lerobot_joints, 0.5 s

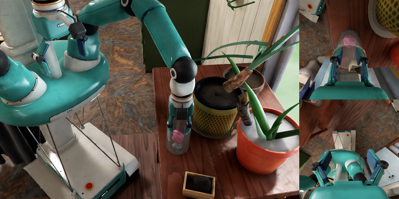R joints -28 15 87 -18 88 30, 417 -117 374, 0 0 -100, 0 -100 0, 96. L joints -10 58 65 -20 59 151, 624 97 89, 5 -6 -100, 77 64 0, 38. Torso joints 499. Camera 910 -362 711, -50 55 -67, 75 66 -2
{"right_j1.pos": -28.2, "right_j2.pos": 14.5, "right_j3.pos": 87.3, "right_j4.pos": -17.6, "right_j5.pos": 88.1, "right_j6.pos": 30.3, "right_grip.pos": 100, "left_j1.pos": -10.3, "left_j2.pos": 58.2, "left_j3.pos": 64.9, "left_j4.pos": -20.1, "left_j5.pos": 58.8, "left_j6.pos": 150.5, "left_grip.pos": 39, "t1.pos": 499.3}

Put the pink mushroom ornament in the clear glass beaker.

{"right_j1.pos": -28.2, "right_j2.pos": 14.5, "right_j3.pos": 87.4, "right_j4.pos": -17.6, "right_j5.pos": 88.0, "right_j6.pos": 30.3, "right_grip.pos": 100, "left_j1.pos": -11.0, "left_j2.pos": 56.9, "left_j3.pos": 63.8, "left_j4.pos": -19.6, "left_j5.pos": 61.3, "left_j6.pos": 150.2, "left_grip.pos": 39, "t1.pos": 499.4}
